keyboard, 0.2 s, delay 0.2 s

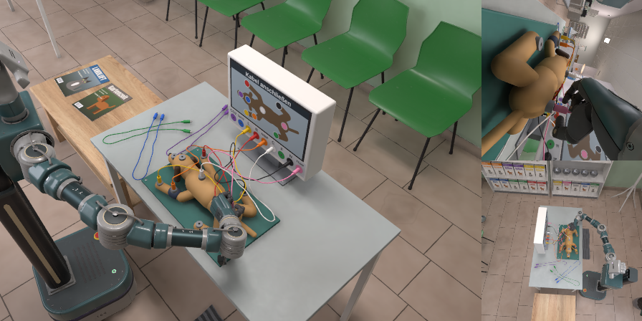R -20 1092 816, 45 43 78, -84 -9 54, 15, tips 15 25 107, 17 67 108, 7 44 68, -10 41 58, -22 41 53. Base. Camera 1209, 0 74 67, 100 0 0

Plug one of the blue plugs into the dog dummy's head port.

> a6 r31 s9 i1 q1 l3 x2 ring 0 -1 1 little 0 0 1
